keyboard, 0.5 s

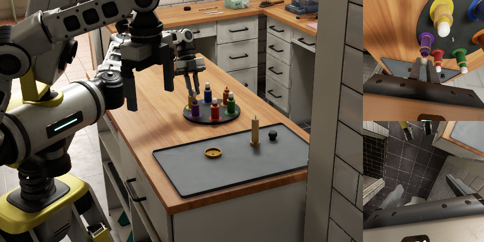R -84 416 1002, 0 100 0, 60 0 80, 110. L 10 738 1783, 15 87 -46, 95 0 30, 16. Base. Camera 848, -2 43 90, 100 5 0

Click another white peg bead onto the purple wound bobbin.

L> f12 x16
